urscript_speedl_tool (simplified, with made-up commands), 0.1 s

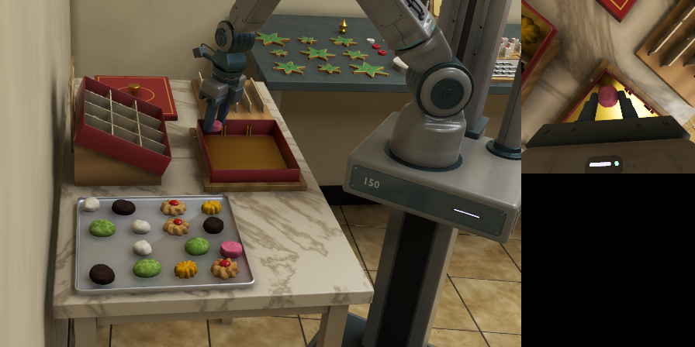R -36 717 1571, -13 99 10, 56 -1 83, 38. Base. Camera 755, 5 47 88, 100 -10 0

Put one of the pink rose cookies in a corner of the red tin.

speedl(in_tool([-0.008, 0.004, 0.077, 0.00, 0.00, 0.00]), a=5)
rq_move(172)
set_base([0.000, 0.000, 0.00])
